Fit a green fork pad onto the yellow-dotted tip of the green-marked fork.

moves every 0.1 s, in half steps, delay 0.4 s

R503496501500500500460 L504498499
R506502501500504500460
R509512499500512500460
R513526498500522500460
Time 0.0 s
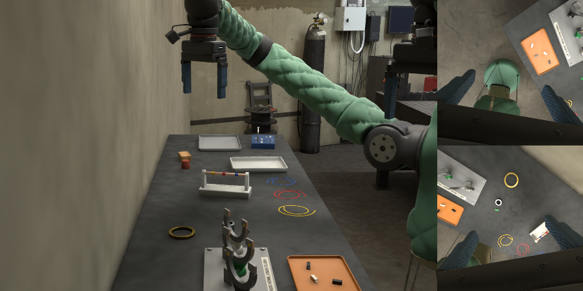C515 R489547548500600500428500570110e533525662 L585544452500600500428500570110e666545374

R516536499500528500460
R519542499500534500471
R521544498500536500500
R521546498500536500500
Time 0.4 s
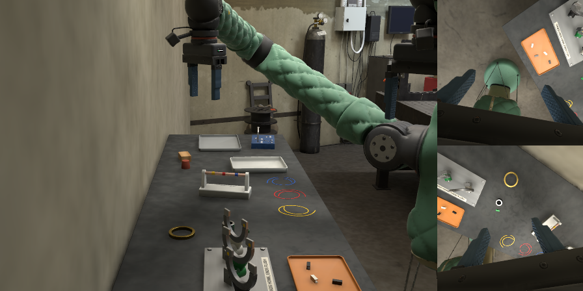C515 R490549548500600500433500574060e533526663 L585544452500600500428500570110e666545374

R521546498500538500500
R518544498498538501500
R518544498500536500500
R521546498500536500500
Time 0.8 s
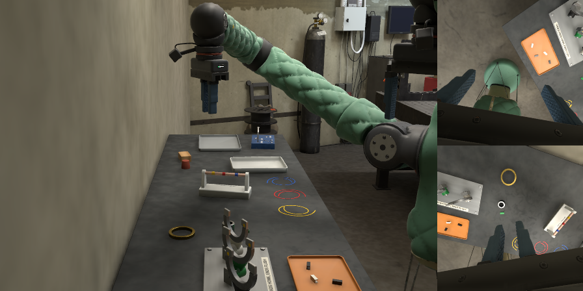C515 R493557548500600500450500587020e534529665 L585544452500600500428500570110e666545374

R521546498501536502500
R521546498501538502500
R519544499500536500500
R519544499498536501500
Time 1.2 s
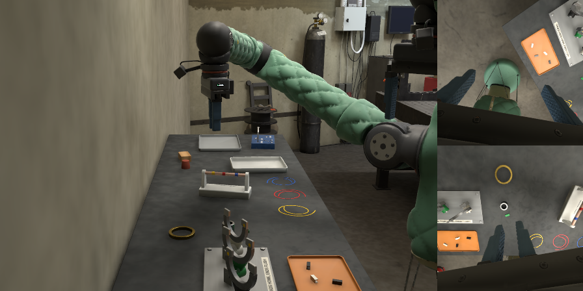C515 R497569548500600500479500598020e534532667 L585544452500600500428500570110e666545374

R519546499498536501500e501496497
R519546499500538500500
R521544498500538500500
R519544497500536500500
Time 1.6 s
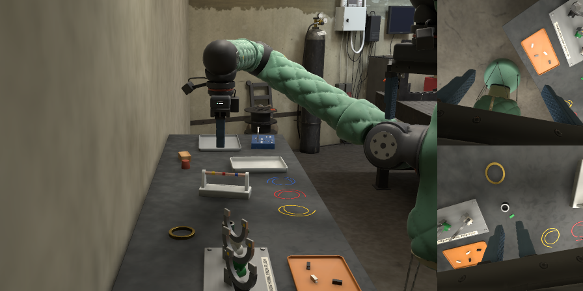C515 R500580547500600500506500600020e534533668 L585544452500600500428500570110e666545374

R518546498500536500500
R519546499500536500500
R519546499498536501500
R519544499498536501500
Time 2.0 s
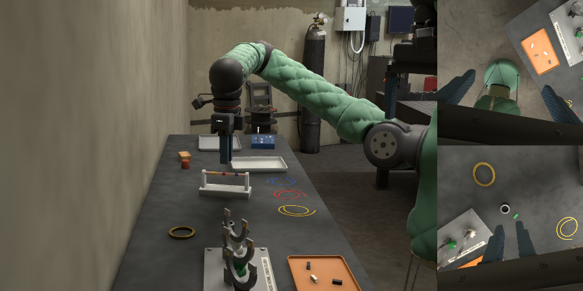C515 R504590547500600500534500594020e536532669 L585544452500600500428500570110e666545374

R521544498500536500500
R521544498500536500500e492486484
R521546498500536500500e491486482
R519544499500538500500e489490483
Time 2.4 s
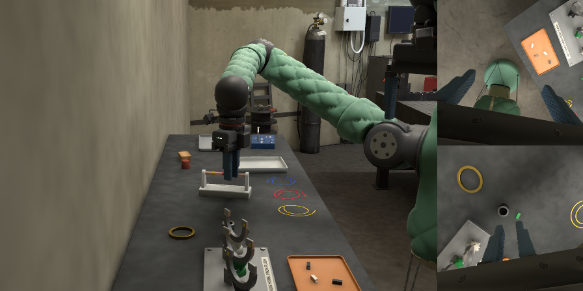C515 R507601546500600500558500581020e536531669 L585544452500600500428500570110e666545374

R521542498500538500500e487492484
R521538498498534501500e488492482
R525536498498532501500
R525528498500526500500
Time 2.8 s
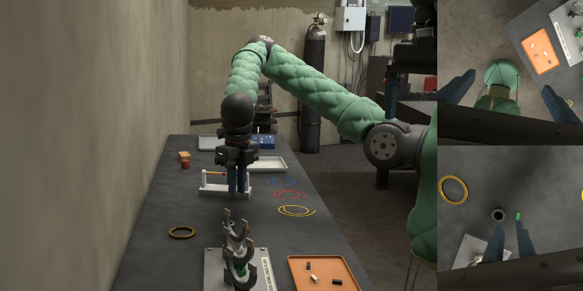C515 R511612546500600501578500563020e536528667 L585544452500600500428500570110e666545374

R519520497500520500500
R512510499500512500500
hold
R503496501
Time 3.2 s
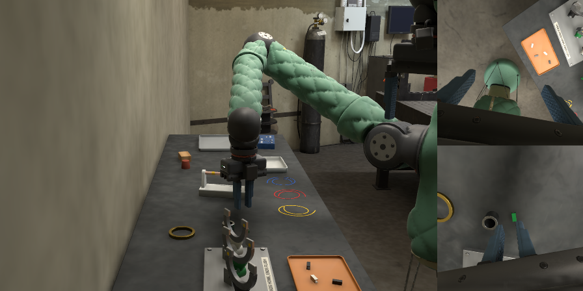C515 R515620546500600500591500541020e535525664 L585544452500600500428500570110e666545374

hold
hold
hold
hold
R506494501
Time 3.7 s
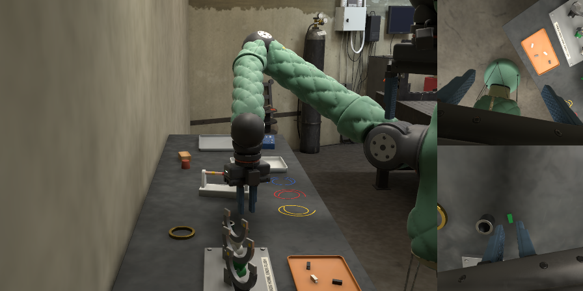C515 R517623545500600500594500534020e535524663 L585544452500600500428500570110e666545374

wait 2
R503496501
hold
R503500501
R502518499
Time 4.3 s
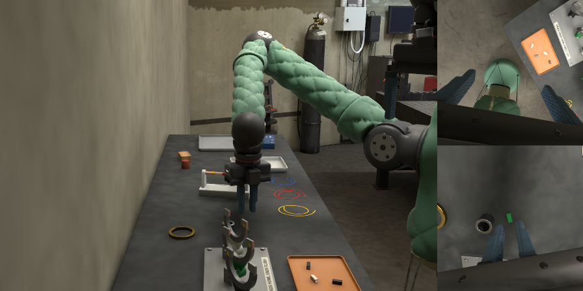C515 R517622545500600500594500535020e535524663 L585544452500600500428500570110e666545374

R502538499
R501544497
R502540499
R503534501e477514484
R503528501
R503514501
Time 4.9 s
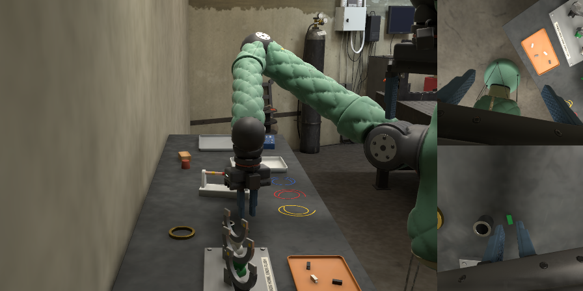C515 R517627545500600500594500535020e533526662 L585544452500600500428500570110e666545374

hold
hold
R503496501500500500480
hold
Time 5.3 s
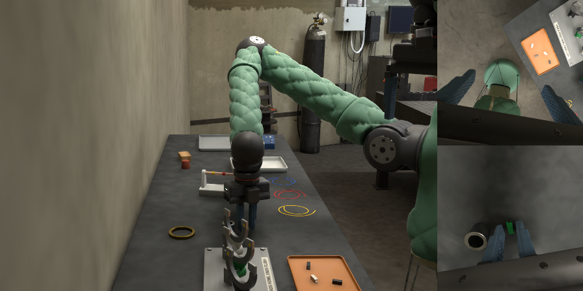C515 R517635545500600500594500535020e529529660 L585544452500600500428500570110e666545374

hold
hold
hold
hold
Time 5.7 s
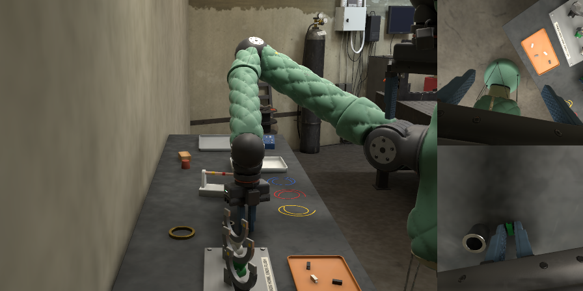C515 R517636545500600500594500535009e529529660 L585544452500600500428500570110e666545374

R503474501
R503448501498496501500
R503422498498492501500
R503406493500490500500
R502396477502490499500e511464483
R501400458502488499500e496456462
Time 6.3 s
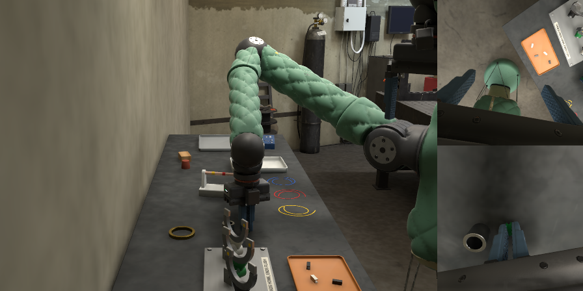C515 R517634545500600500594500535008e529528660 L585544452501600500428500570110e666545374

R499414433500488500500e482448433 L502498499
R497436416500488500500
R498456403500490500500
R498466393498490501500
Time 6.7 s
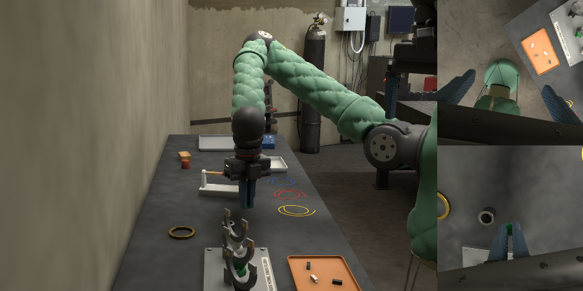C515 R517616543500600500591500541009e535523662 L586544452500600500428500570110e666545374

R499474390497490499500
R498478393497490499500
R497482391498490501500
R497484391498490501500e463486383
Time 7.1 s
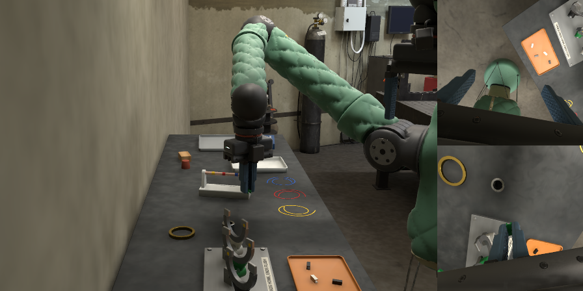C515 R516602529500600501588500548008e532510646 L585544452501600500428500570110e666545374

R498486389499490498500e449512390
R496488392499490498500e440534398 L501498502
R495492402498492501500e447536406
R497498416498492501500e454540416
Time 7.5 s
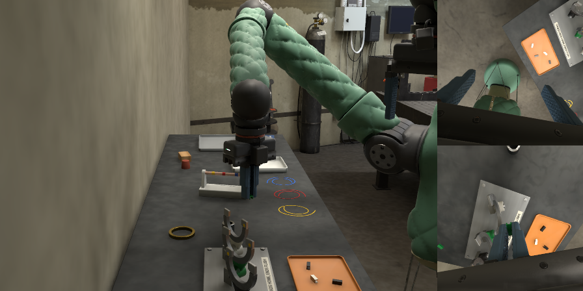C515 R515597503500600501584500555008e527499622 L585544452501600500428500570110e666545375

R501510444e465534437
R502522474e476524461
R503516493
hold
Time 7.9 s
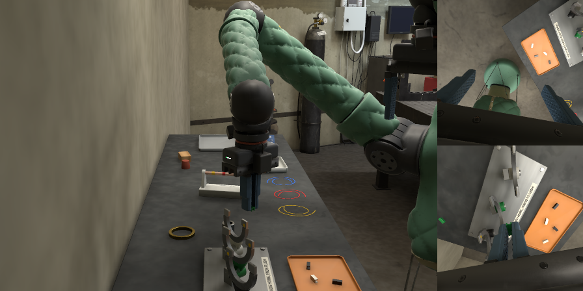C515 R514595480500600501580499561008e518503601 L585544452501600500428500570110e666544375

hold
hold
R501508497e486516483
R501520497e477528484
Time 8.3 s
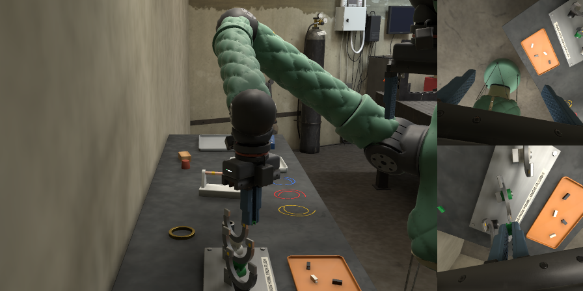C515 R514598472500600500578500562008e514507594 L585544452500600500428500570110e666544375

R501524497e476534485
R502520499e477534487
R503516501
R504512499
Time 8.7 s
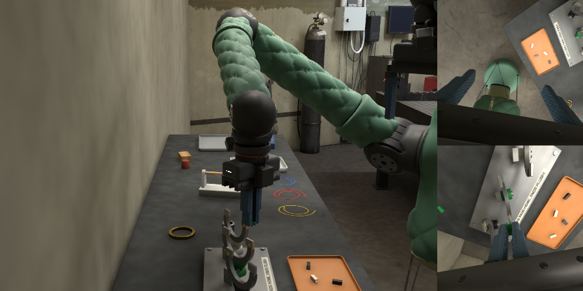C515 R514599472500600500578500562008e513508594 L585544452500600500428500570110e666544375

R504506499
hold
hold
hold
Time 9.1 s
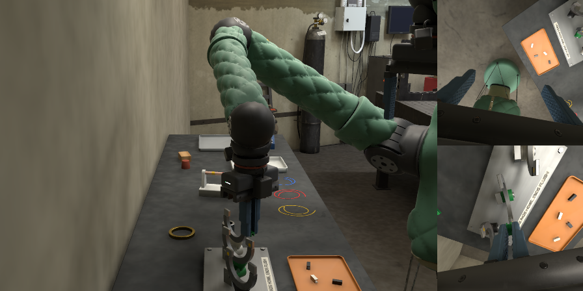C515 R514604472500600500578500562008e509513593 L585544452501600500428500570110e666544375

R501500502
R503502501
R503506501
R503506501
R503510501
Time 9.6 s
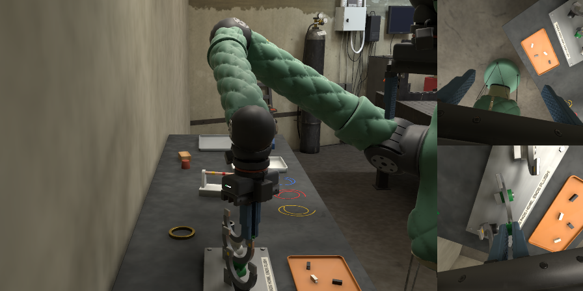C515 R514605472500600500578500562008e509513593 L585544452500600500428500570110e666544375

R502510499
R502512499
R503512501
hold
